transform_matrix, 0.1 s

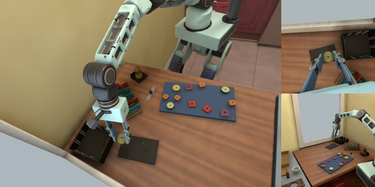R 762 125 134, 23 14 -96, 50 -87 0, 39. Base. Camera 794 404 689, -32 -51 -80, -67 72 -19
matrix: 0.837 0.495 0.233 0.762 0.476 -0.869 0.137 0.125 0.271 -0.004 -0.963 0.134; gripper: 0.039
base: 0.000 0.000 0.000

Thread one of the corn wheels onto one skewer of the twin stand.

matrix: 0.836 0.495 0.235 0.762 0.476 -0.869 0.137 0.125 0.272 -0.003 -0.962 0.125; gripper: 0.034
